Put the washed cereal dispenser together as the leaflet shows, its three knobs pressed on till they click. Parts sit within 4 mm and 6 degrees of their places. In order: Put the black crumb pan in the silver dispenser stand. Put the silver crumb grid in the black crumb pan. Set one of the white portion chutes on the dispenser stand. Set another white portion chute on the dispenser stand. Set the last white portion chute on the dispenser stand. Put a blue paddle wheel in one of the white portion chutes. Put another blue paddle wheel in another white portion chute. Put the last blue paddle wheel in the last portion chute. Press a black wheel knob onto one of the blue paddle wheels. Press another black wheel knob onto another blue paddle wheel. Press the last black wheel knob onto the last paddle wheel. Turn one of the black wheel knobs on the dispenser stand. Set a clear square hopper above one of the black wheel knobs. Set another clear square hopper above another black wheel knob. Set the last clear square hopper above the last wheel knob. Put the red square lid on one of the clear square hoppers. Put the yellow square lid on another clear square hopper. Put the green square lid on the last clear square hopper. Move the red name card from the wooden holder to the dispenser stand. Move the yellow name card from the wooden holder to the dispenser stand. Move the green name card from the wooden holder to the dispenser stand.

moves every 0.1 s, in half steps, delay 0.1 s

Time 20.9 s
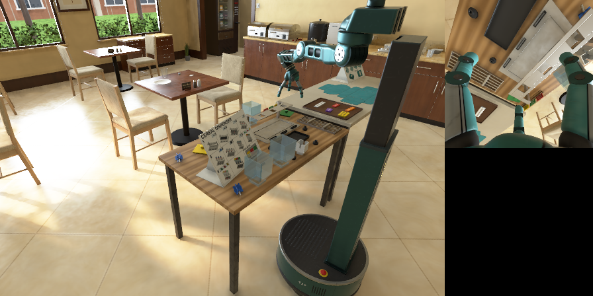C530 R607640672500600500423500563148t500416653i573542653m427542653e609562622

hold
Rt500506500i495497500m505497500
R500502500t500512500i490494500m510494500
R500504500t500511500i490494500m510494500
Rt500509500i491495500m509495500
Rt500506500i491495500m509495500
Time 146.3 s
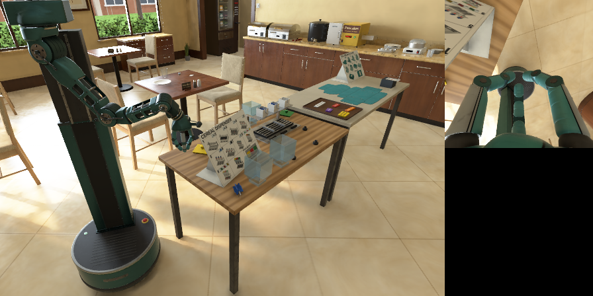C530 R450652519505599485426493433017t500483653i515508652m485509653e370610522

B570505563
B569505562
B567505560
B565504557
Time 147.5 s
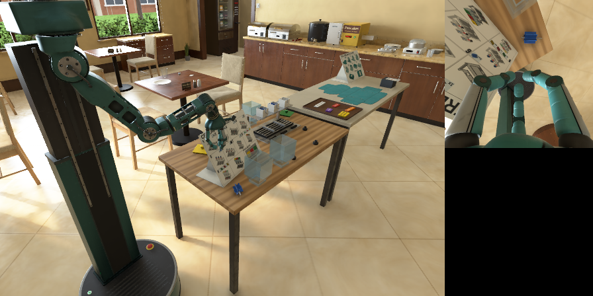C530 R490653524512599490473493404017t500483653i515508652m485509653e421610485

B542501537
B539501533
B536501531
B533501528
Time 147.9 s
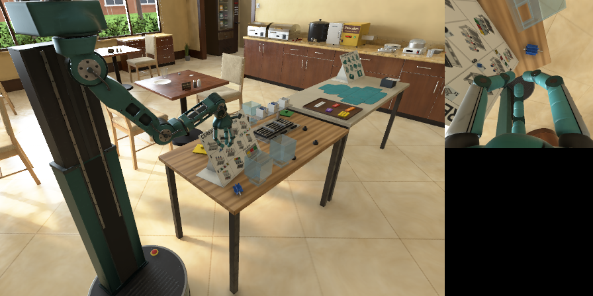C530 R499653528513599491485493401017t500483653i515508652m485509653e435610480

B529501525
B526500521
B522500517
R499500498 B518500515
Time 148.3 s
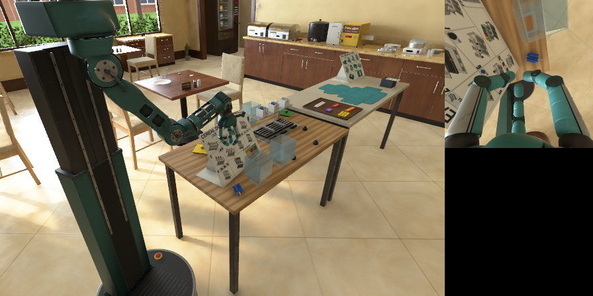C530 R504653532514599492494493400017t500483653i515508652m485509653e445610478

B514500513
B510500510
B506500508
B503500505
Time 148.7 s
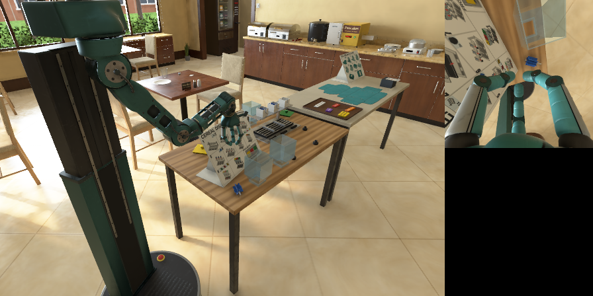C530 R508653533514599493497493400017t500483653i515508652m485509653e450610477

hold
hold
hold
hold
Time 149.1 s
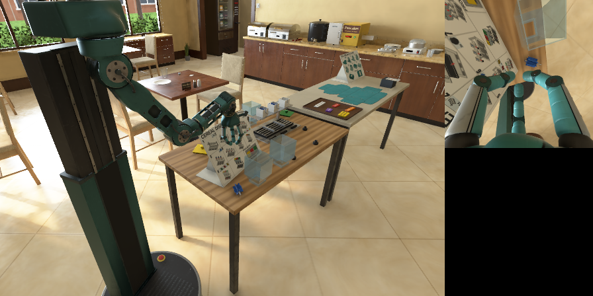C530 R507653533515599493498493400017t500483653i515508652m485509653e451610477

hold
B500500499
B505500492
B514500477
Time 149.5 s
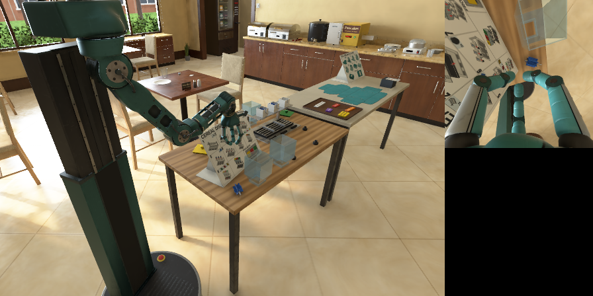C530 R507653533515599493498493400017t500483653i515508652m485509653e450610477

B524499459
R509502492 B532498443
B538498435
B541497433
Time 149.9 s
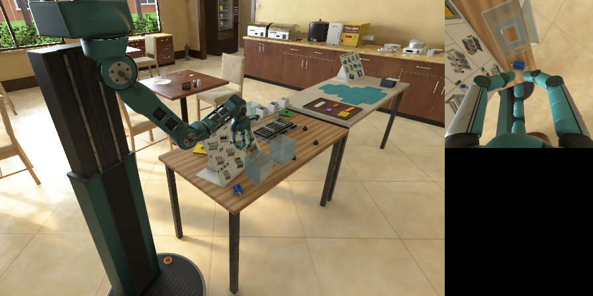C530 R523653517514599491488493401017t500483653i515508652m485509653e461610467

B540497433
B535498440
B528498452
B520499467
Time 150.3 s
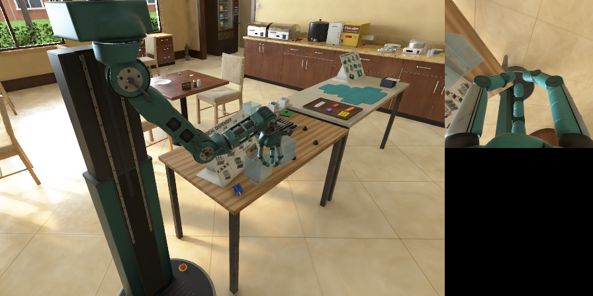C530 R549653481512599489469493405017t500483653i515508652m485509653e477610445

B510499485
R495498508 B507499504
B513499522
B524500538
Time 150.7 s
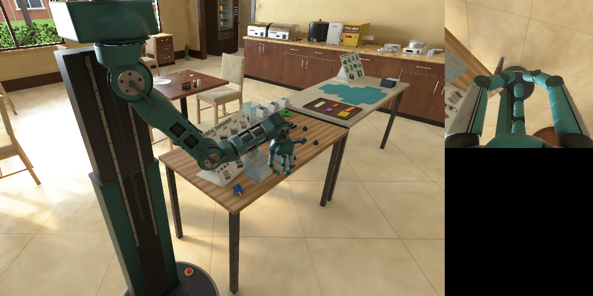C530 R555653469511599489463494407017t500483653i515508652m485509653e482610437

R505502497 B535501551
B543502561
R509504495 B548502567
B549502569
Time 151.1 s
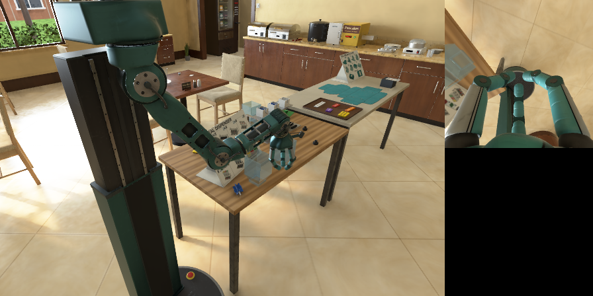C530 R558652479513599490477493403017t500483653i515508652m485509653e491610437

R499500505 B547502568
B543502563
B537502554
B528501540
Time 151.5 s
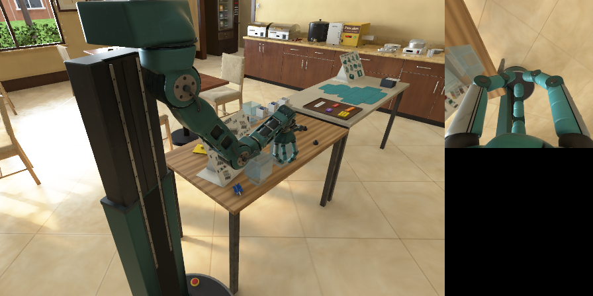C530 R563653493514599493497493400017t500483653i515508652m485509653e505610437

R499498498 B517501524
R497498499
R496498500
hold
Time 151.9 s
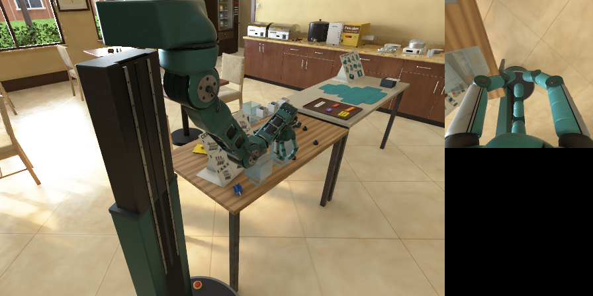C530 R564653498515599494505493400017t500483653i515508652m485509653e511610438

hold
hold
hold
hold
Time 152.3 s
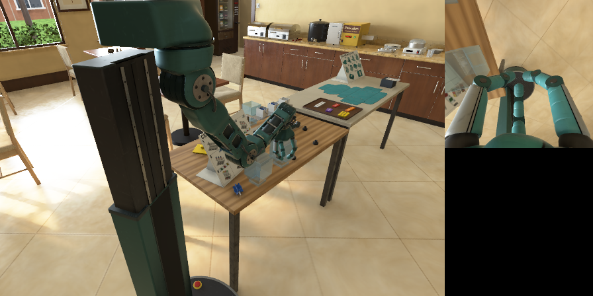C530 R563653498515599494505493400017t500483653i515508652m485509653e510610438

hold
hold
hold
R489506502501496497500
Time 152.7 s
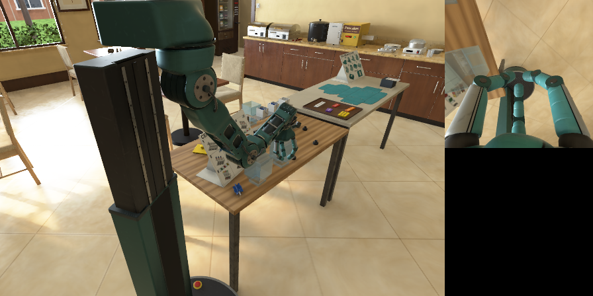C530 R563653498515599494505493400017t500483653i515508652m485509653e511610438

R473512505500490496500
R442522512500484493500
R415530521500476488500
R396542525498470485500
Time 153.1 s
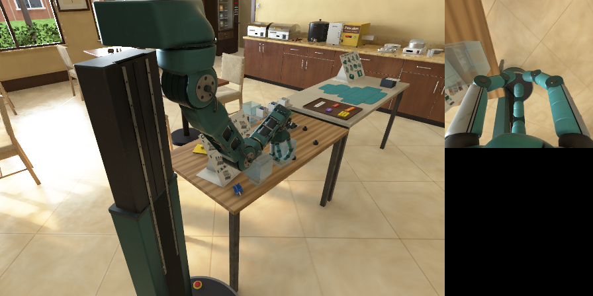C530 R557655499519598496512493401017t500483653i515508652m485509653e505613437

R389552525500468484500
R388562519500468484500
R387566514497468483500
R389568509496468481500
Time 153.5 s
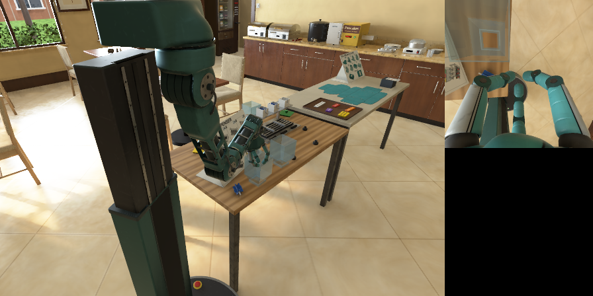C530 R534666505531595500534489406017t500483653i515508652m485509653e491620431

R391568505498468480500
R398570501497468483500
R411572500497470483500
R445570502497480488500
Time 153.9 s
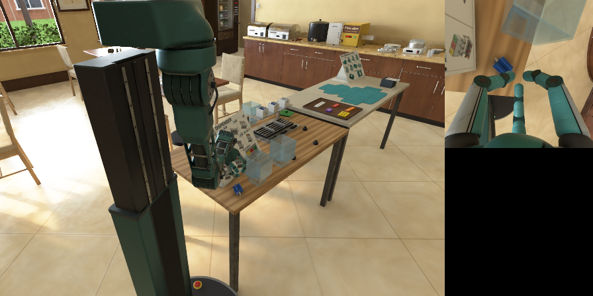C530 R510681507544590506553480418017t500483653i515508652m485509653e480623424

R480562505499488494500
R503548505
R513534502
R511516503
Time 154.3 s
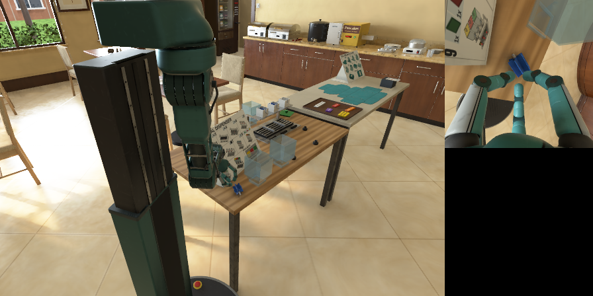C530 R503695508549586510560474424017t500483653i515508652m485509653e478623425

R504506502
hold
R499500498500498500500
hold
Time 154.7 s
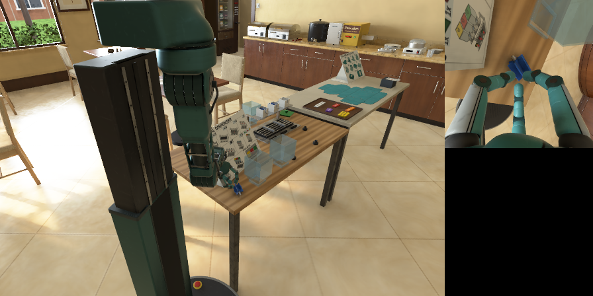C530 R505698508549587510560475424017t500483653i515508652m485509653e479623427

hold
R505506501
R511514503500502500500
R514520503
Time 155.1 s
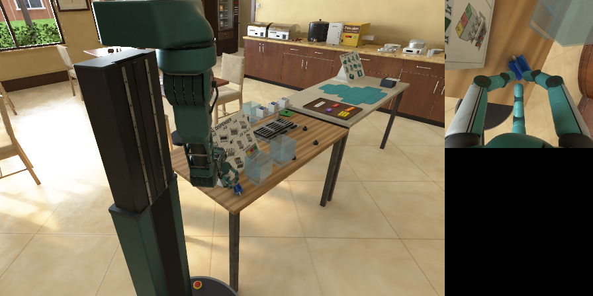C530 R505698508549587510561475425017t500483653i515508652m485509653e479623427

R513522502
R511520503
R510516501
hold
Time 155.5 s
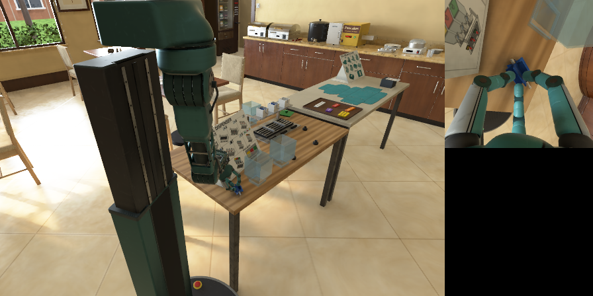C530 R508703509549587510560475424017t500483653i515508652m485509653e480622430

R502502499
Rt500499500
hold
Rt500503500i498499500m503499500
Rt500504500i496498500m504497500
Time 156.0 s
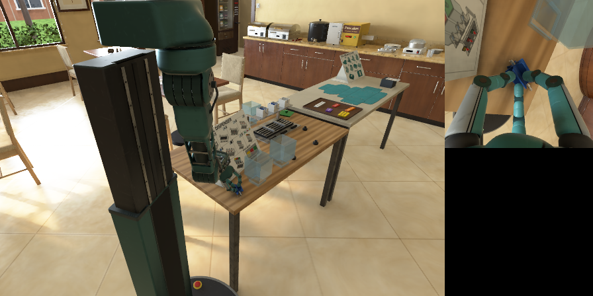C530 R509704509549587510560475424017t500484652i515508652m485509653e480622430

Rt500505500m505497500
Rt500505500i496498500m505497500
Rt500504500i496498500m505497500
Rt500505500i499500500m505497500
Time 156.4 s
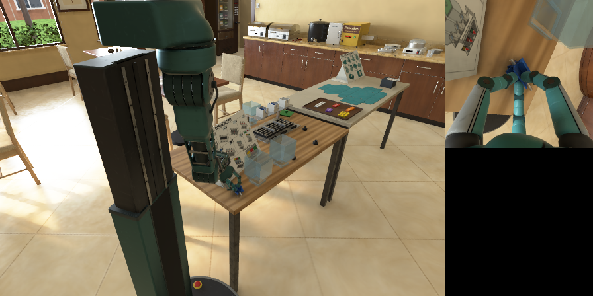C530 R509704508549587510560475424007t500489652i511507653m490506653e480622430

Rt500505500m505497500
Rt500504498i493496497m506497497
Rt500511493i483490490m515491489
R500498500t500518487i474485481m524486480
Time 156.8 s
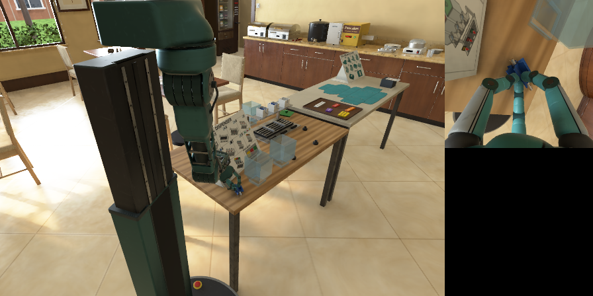C530 R509704508549587510560475424003t500492653i511507653m493504654e480622430

R500482500i476486482
R502464499t500513492i481489487m518490487
R510450489502506503500
R523444472504514507500
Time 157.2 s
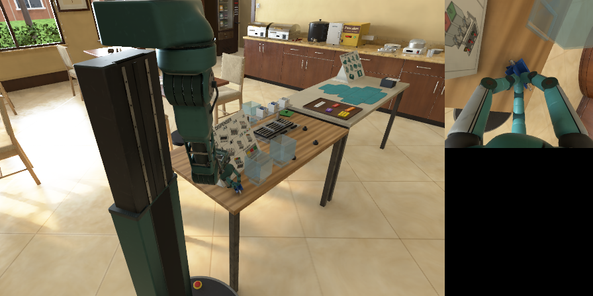C530 R509700508549587510560475424000t500493651i509505652m494503652e480622428

R546452444506526513500t500514492i480488486m519489486
R568460419506536517500t500516491i477487484m521488484
R581468402507544519500t500518489i475485482m523487481
R584474396506546517500t500519488i474485480m524486480
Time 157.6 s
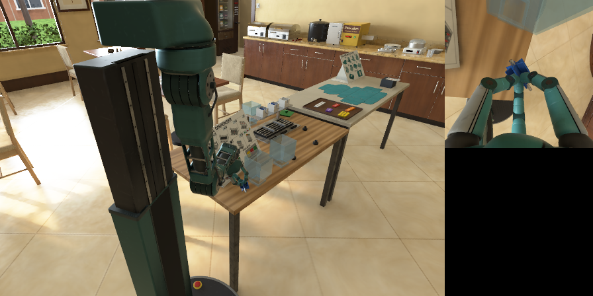C530 R518689497542591506547484413000t500493651i509505652m494503652e480625417

R582472392505546516500
R579468392504544514500
R577466391503544512500
R576464389501544513500
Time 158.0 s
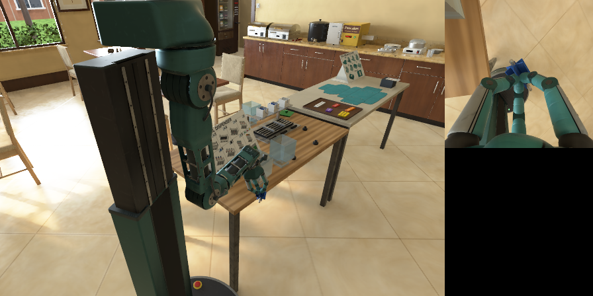C530 R535682473530596498517493402000t500493651i509505652m495503652e478626406

R575464387501546513500
R575466387500546512500
R568472396497542511500
R559478411497538511500
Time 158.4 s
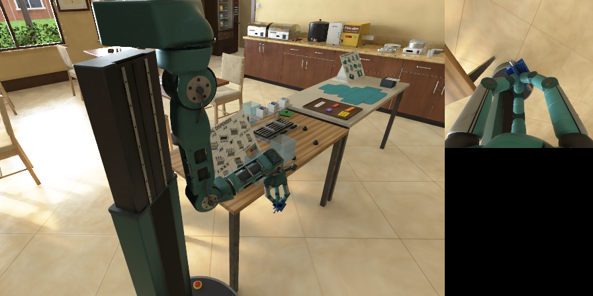C530 R551675448518598493483496401000t500493651i509505652m495503652e479626405

R543484436497528507500
R528490462498518504500
R513496483t500516490i477487483m521488483
R504498495t500513492i481489487m517490487
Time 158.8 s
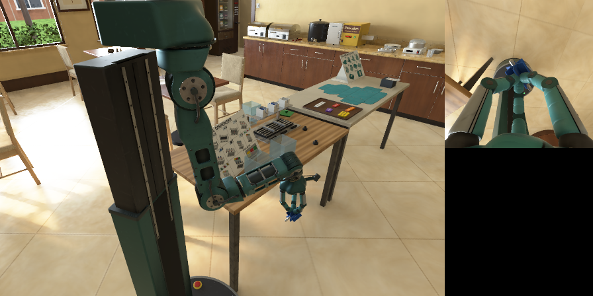C530 R560671433509599489463494407000t500493651i509505652m495503652e485626406

hold
hold
B501500500
B510500502
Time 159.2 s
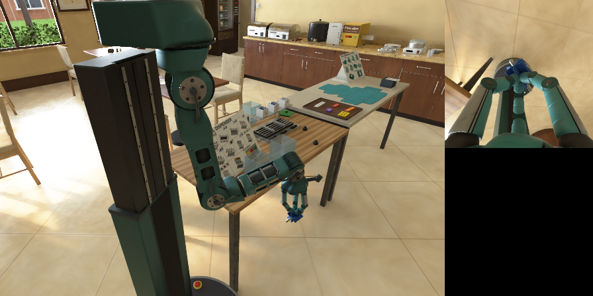C530 R560671432509599489462493408000t500493651i509505652m494503652e486625406

B524500506
B536500503
B539499500
B531499499
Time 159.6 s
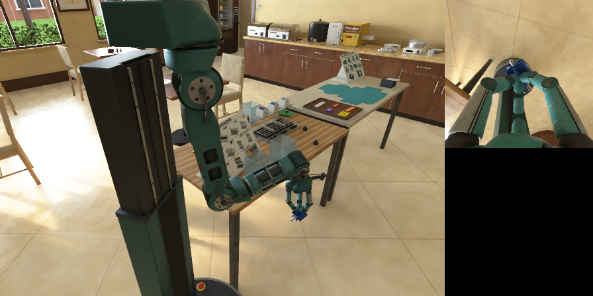C530 R567670433510599489465493406000t500493651i509505652m494503652e495625403

B515499497
hold
hold
hold
